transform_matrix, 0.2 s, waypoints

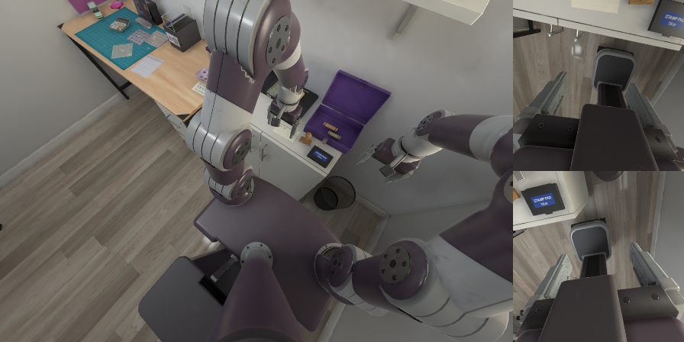R 390 -138 258, 0 0 -100, 0 -100 0, 94. L 359 206 224, 0 0 -100, 0 -100 0, 94. Camera -14 35 783, 28 22 -93, 62 -78 0
right matrix: 1.000 0.000 -0.003 0.390 0.000 -1.000 -0.001 -0.138 -0.003 0.001 -1.000 0.258; gripper: 0.094
left matrix: 1.000 0.000 -0.002 0.359 0.000 -1.000 0.000 0.206 -0.002 0.000 -1.000 0.224; gripper: 0.094

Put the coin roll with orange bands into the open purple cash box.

right matrix: 1.000 0.000 -0.001 0.390 0.000 -1.000 0.000 -0.139 -0.001 0.000 -1.000 0.238
left matrix: 1.000 0.000 -0.001 0.359 0.000 -1.000 0.000 0.206 -0.001 0.000 -1.000 0.205
